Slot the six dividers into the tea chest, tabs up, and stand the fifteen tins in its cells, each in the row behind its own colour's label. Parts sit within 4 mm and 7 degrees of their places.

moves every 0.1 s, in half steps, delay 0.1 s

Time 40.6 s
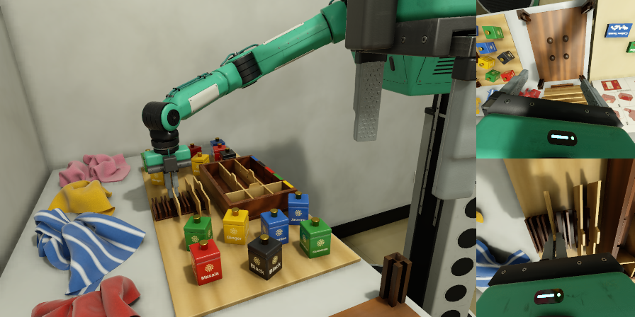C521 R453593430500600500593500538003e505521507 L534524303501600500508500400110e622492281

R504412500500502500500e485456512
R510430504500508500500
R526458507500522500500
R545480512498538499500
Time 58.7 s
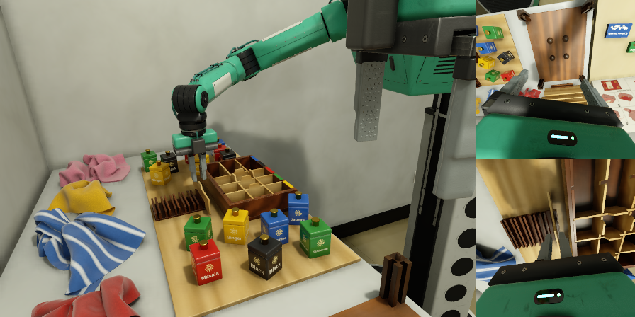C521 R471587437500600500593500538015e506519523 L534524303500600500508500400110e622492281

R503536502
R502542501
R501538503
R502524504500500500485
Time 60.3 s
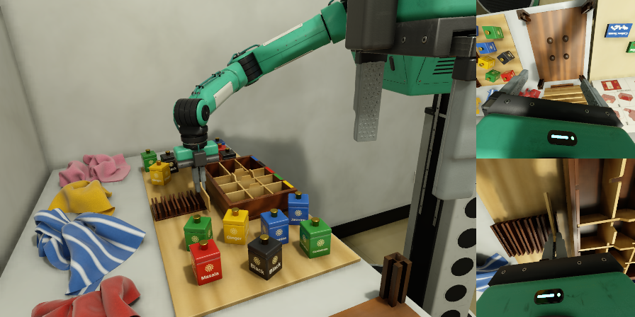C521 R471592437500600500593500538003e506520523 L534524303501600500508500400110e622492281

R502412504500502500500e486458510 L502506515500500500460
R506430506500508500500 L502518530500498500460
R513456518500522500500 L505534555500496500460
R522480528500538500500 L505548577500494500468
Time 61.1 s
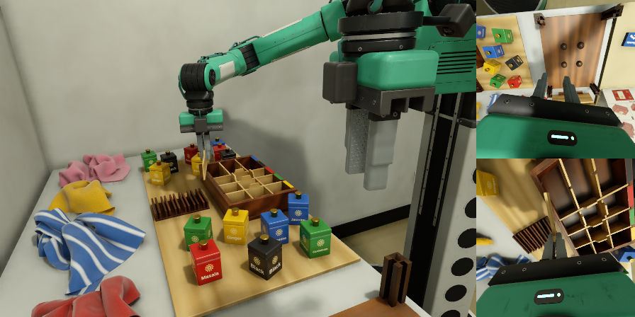C521 R477574446499600499600501493003e509516536 L535540326500600499514499401032e614486279

R538500545501568498500e521510542 L507562593502492501500e417432499
R535498546501568498500 L506562591502492501500e396412507
R536500547501568498500 L506560591500492500500e363394524
R536500547500568500500 L508564595501494498500e335392547
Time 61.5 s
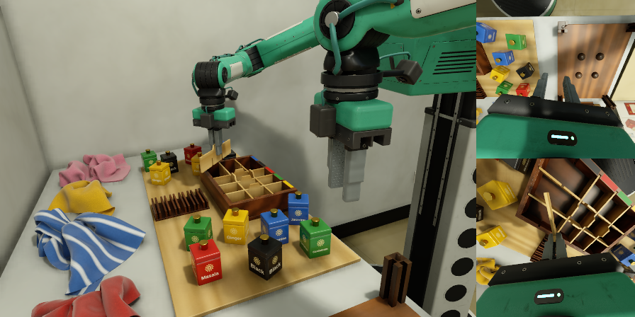C521 R485574455499600500584500446003e514519546 L536554345500600499520499402032e592469281

R533500545500564500500 L506562591500492500500e322402571
R531500541500558500500 L507562590502492501500e319426593
R528504534500548500500 L507558585502494501500e334458600
R523508527500538500500 L505552577502494501500e367500586
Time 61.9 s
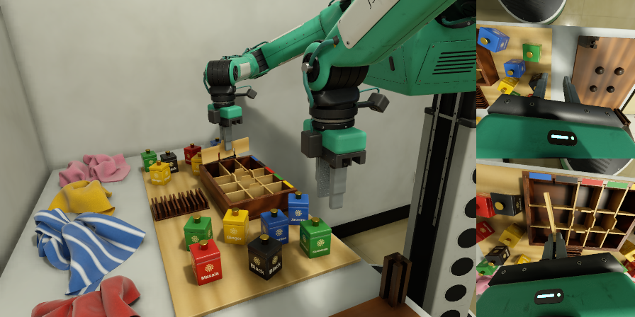C521 R491575464499600500553500415003e520521554 L537568364500600499524499403032e556453299

R515508517500526500500 L505550563e397520572
R509508508500514500500 L503548547502496501500e405504586
R505504503500506500500 L502540530e417484592
R502504504 L500522514e451480561
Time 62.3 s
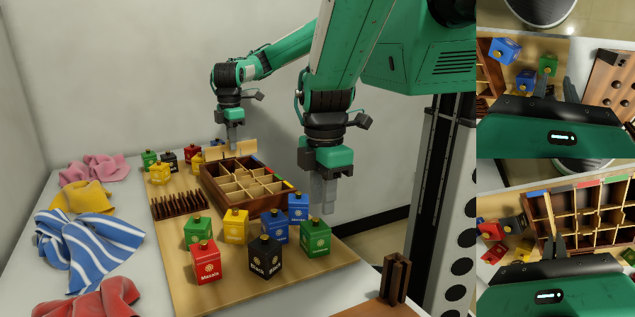C521 R494577467499600500538500408003e522522556 L537578375500600500527500404032e539455312

R502502501 L501508506
hold
hold
hold
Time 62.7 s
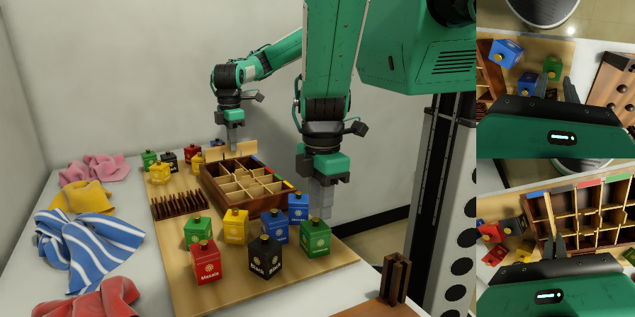C521 R494577467500600500537500407003e522523556 L537581377500600500528500404032e533453319

hold
hold
L503498499
L504496500
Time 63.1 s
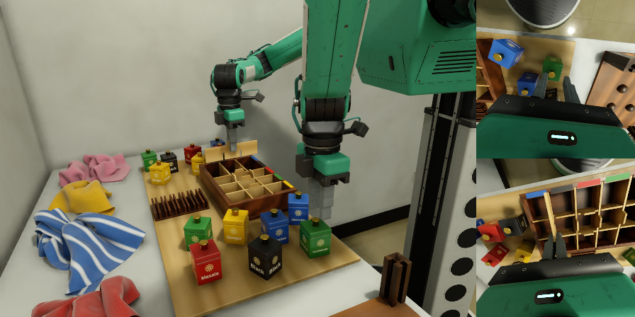C521 R494577467500600500537500407003e522523556 L537581377500600500528500404032e533453319

hold
hold
hold
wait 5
R502508501
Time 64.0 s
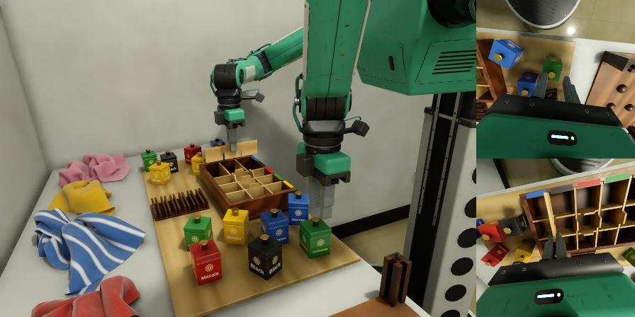C521 R494577467500600500538500407003e522523556 L537581377500600500528500404032e533453319

R502516501
R503526499
R501528498500502500500
R500524500
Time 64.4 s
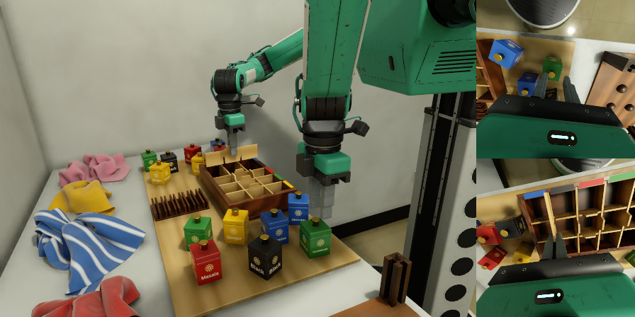C521 R494582467500600500537500407003e523525556 L537581377500600500528500404032e533453319

R502516501
R504508500
hold
hold
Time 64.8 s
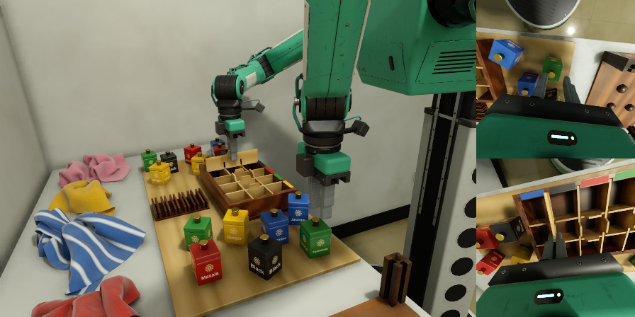C521 R494585467500600500537500407003e524526556 L537581377500600500528500404032e533453319

hold
R500498500
R500504500 L502490501e506494494
R502512501 L502472501e520488480
R502522501 L502444501e543478459
R502530501 L502414501e562460454
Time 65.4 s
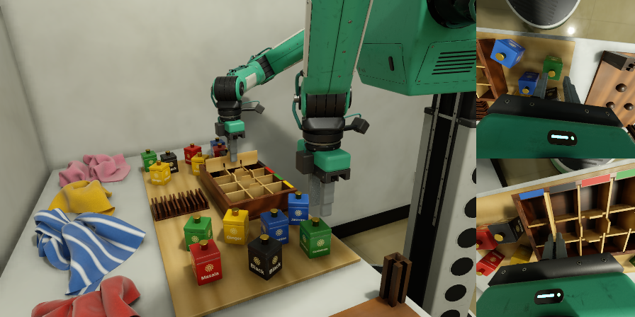C521 R493587467500600500537500407003e524527555 L537577377500600500528500404032e538451315

R503534499 L503408499e562444470
R503530499 L503422502
R500522500 L503448502
R499514502 L502474501
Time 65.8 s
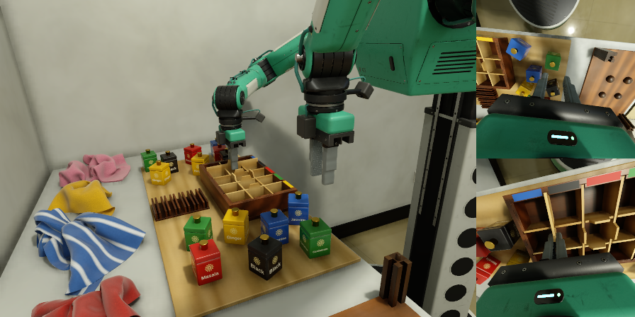C521 R494594467500600500537500407003e525530555 L537560377500600500528500404032e549440310

R502508501500498500512 L500492500
R502504501
hold
hold
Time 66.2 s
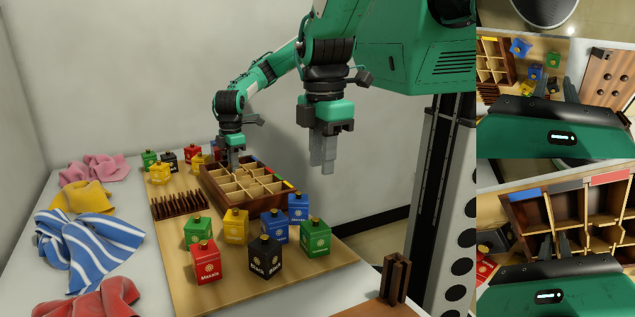C521 R493596467500600500538500407015e525530554 L537558377500600500528500404032e549439310

hold
R502496501
R502478501500502500517
R503448499
R502432501
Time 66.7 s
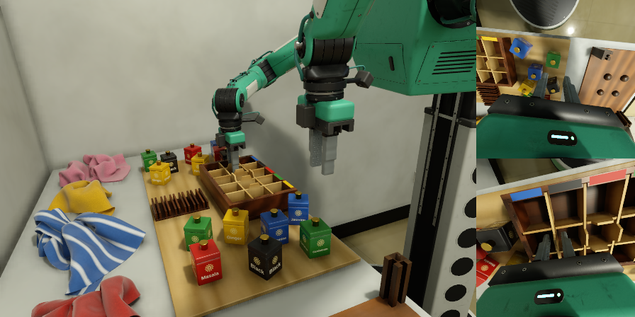C521 R493591467500600500537500407032e525529555 L537558377500600500528500404032e549439310

R500434504
R496454521
R491476547e512474536
R487492572500502500500e526472552
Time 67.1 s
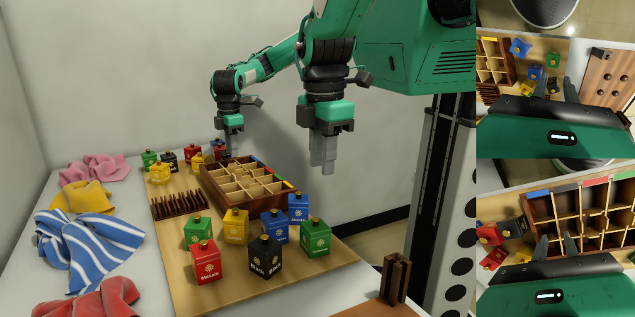C521 R492581472500600500537500407032e525523560 L537558377500600500528500404032e549439310

R485498590500504500500
R484500592500504500500
R485502579
R488504559500502500500
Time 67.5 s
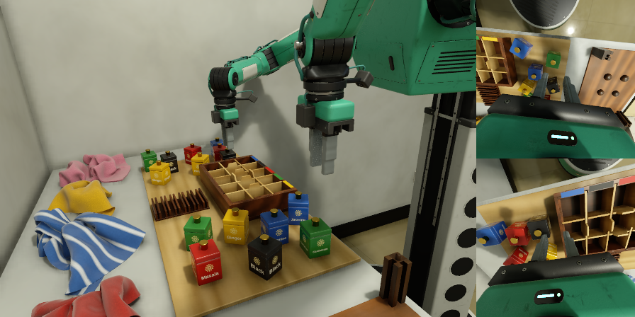C521 R488581490500600500535500406032e533518572 L537558378500600500528500404032e549439310

R493506541
R496508526
R500508512
hold
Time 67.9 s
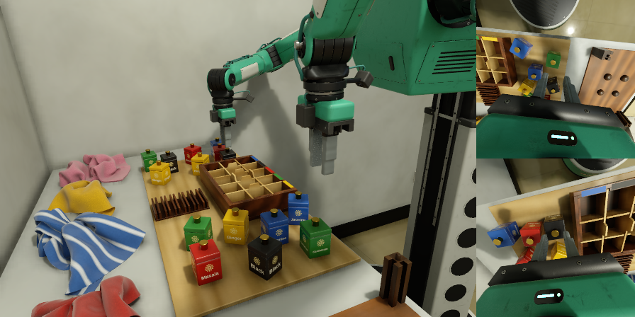C521 R487583496500600500534500406032e536517575 L537558377500600500528500404032e549439310

R503500499
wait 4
R501498498
hold
R501498498
hold
hold
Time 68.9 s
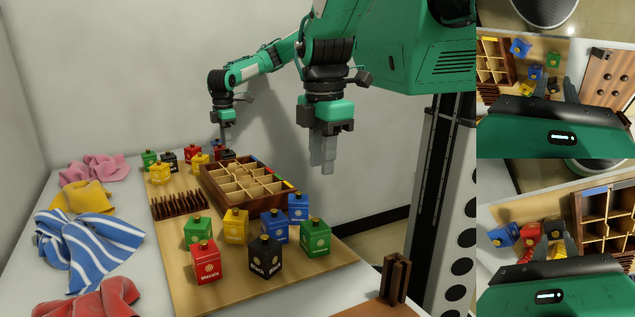C521 R487583496500600500534500406032e536518575 L537558377500600500528500404032e549439310

hold
L502498497
L500496493500498500500
L500494486499496502500
L498494477496494502500
L496492469495492504500
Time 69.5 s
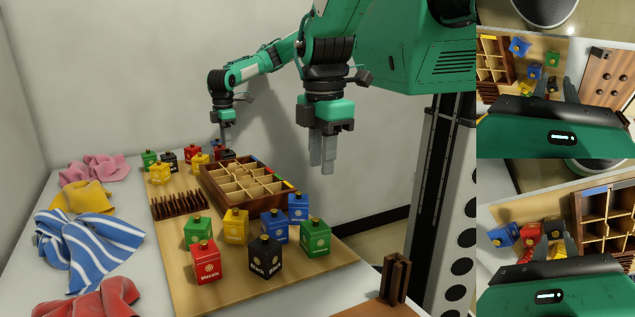C521 R487583496500600500534500406032e536518575 L537557375499600499529500404032e552439308

L493490462494492506500e527488487
L495488456494490506500e534486484
L493486451492488505500e541486481
R503500499 L495484445492484505500e548490476
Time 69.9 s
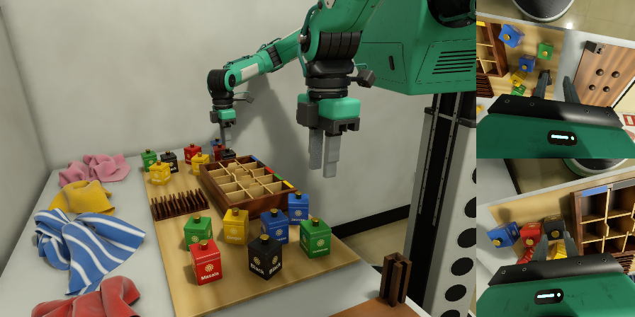C521 R487583496500600500534500406032e536518575 L535555367496600495536497407032e560436304

L499482442492484505500e554492475
L503482440494484506500e559494474
L507484438494482506500e563498472
L508484439494480506500e567504469
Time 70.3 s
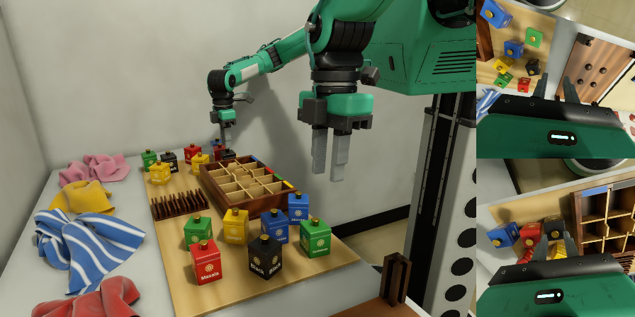C521 R487583496500600500534500406032e536518575 L535552354493599490547494412032e574435298

L512486441495480504500e566510471
L515490443495480504500e569516470
L519494448498480503500e572524470
L522498457501480503500e569534470
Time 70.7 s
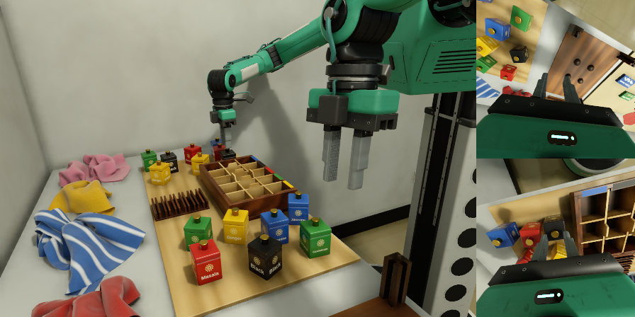C521 R487583495500600500534500406032e536518575 L537549341492599486560494420032e590439291

L524502463502482501500e565540473
L524508473504484500500e562550473
L523512482504484500500e555558473
L521516492507486500500e549566475
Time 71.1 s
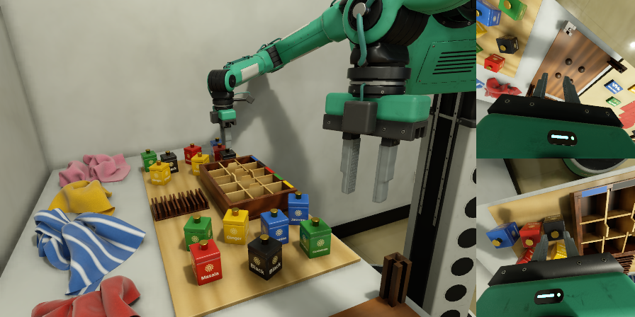C521 R487583495500600500534500406032e536518575 L542551334493599488570497428032e605449285

L521520501508490498500e544576476
L519522512510494499500e535584482
L514524523511496498500e526590481
L507524533511500498500e510592485
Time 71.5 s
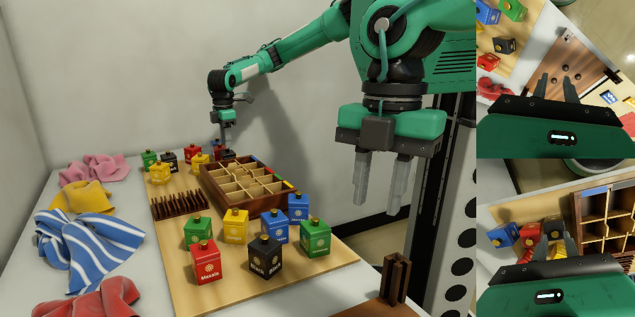C521 R487583495500600500534500406032e536518575 L546555335494600495575501433032e613465281

L503524540511504498500e500594488
L501524546511506498500e491588492
L498520551511508498500
L496518554511512498500e472580499
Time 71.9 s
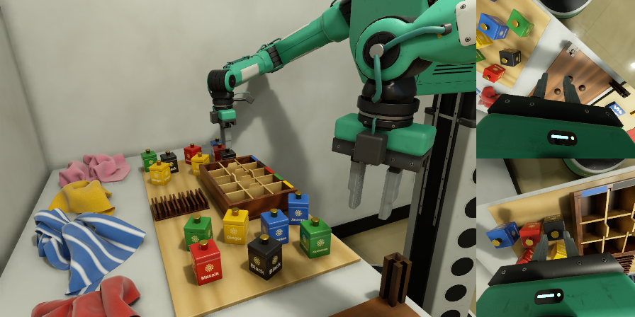C521 R487583495500600500534500406032e536518575 L546561344496600503573505432032e611482279

L492514557508514498500e463578502
L489510557506516499500e452568505
L491508556506518499500e447554509
L489504555504520498500e439546511
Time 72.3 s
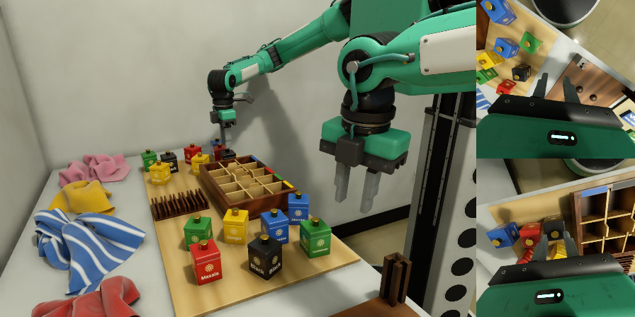C521 R487583495500600500534500406032e536518575 L544564355499600510565508425032e602496280

L490502553501520498500e435542513
L490500548500520500500e438536515
L491498544499520502500e441526514
L491496540497520501500e438518515
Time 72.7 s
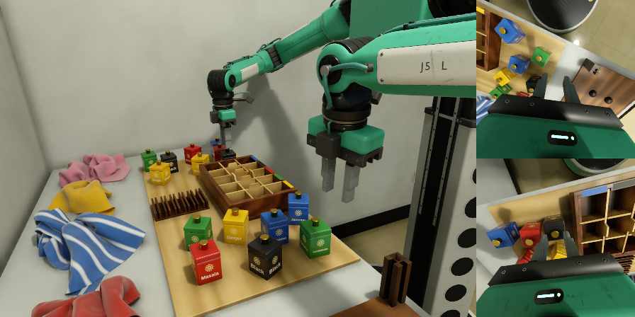C521 R487583495500600500534500406032e536518575 L541565366501599511554508416032e589503283

L492494535494520501500e438512515
L492494531494518501500e443506516
L496496526494518501500e449504517
L496494521494516501500e454502516
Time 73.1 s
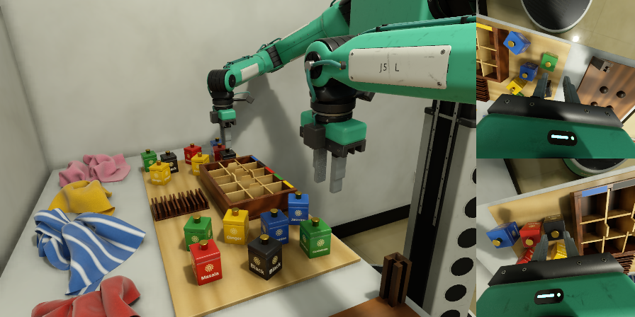C521 R487583495500600500534500406032e536518575 L539564373501600507541506409032e577505286

L495494518493514503500e457500515
L496494514493512503500e461494513
L497494512494510501500e465490511
L499496509497508501500
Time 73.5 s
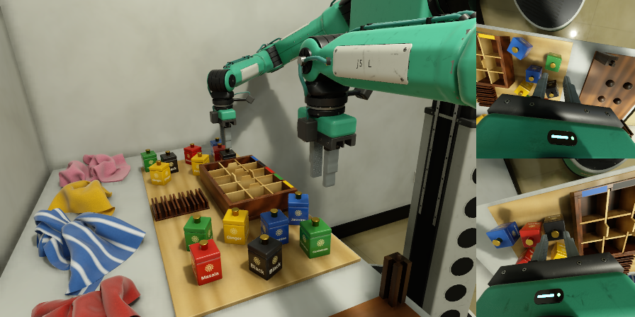C521 R487583495500600500534500406032e536518575 L537563377500600502532502405032e569504289

L498496506497506501500
L501498503497504501500
L501498503
hold
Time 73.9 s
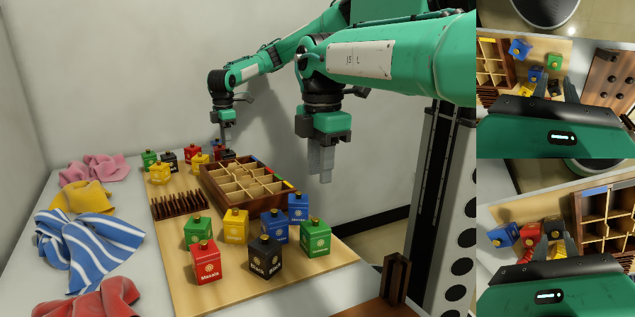C521 R487583496500600500534500406032e536518575 L537563378500600500528500404032e567504290

hold
hold
R503508499
R503518499
R503522502
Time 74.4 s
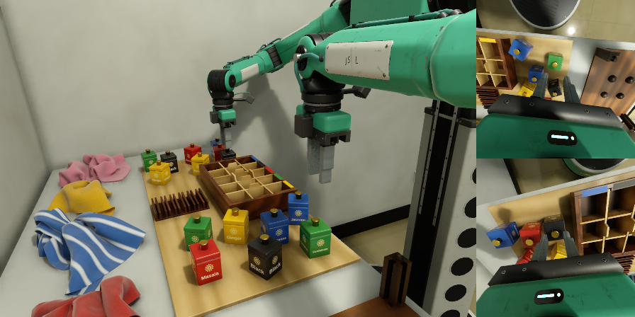C521 R487585495500600500534500406032e536519575 L537563378500600500528500404032e567504290

R503518502
R502514501
R500512500
hold
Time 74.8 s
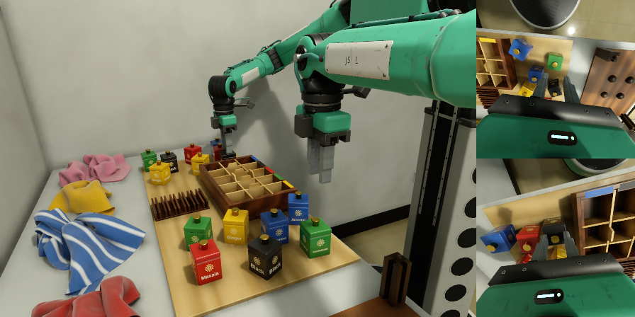C521 R487588496500600500534500406032e537520574 L537563378500600500528500404032e567504290

hold
hold
R503502499 L500514500
L499532502e498508503
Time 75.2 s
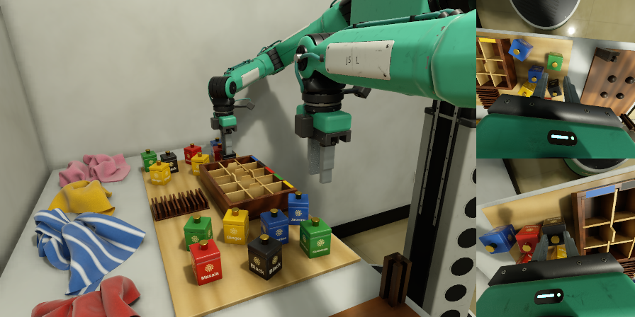C521 R487589496500600500534500406032e537520574 L537563378500600500528500404032e567504290

R503500499 L496550502
R503500499500500500468 L494562501499500502500
L497564501
R502500501 L500556500
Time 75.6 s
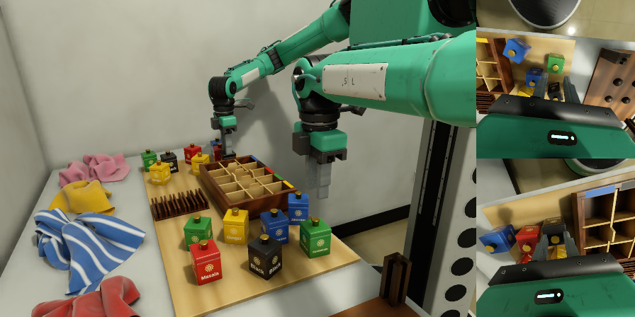C521 R487589495500600500534500406027e537520574 L536573378500600500528500404032e567508291

L500540500
L500526500
L502516501
R503494499 L502510501
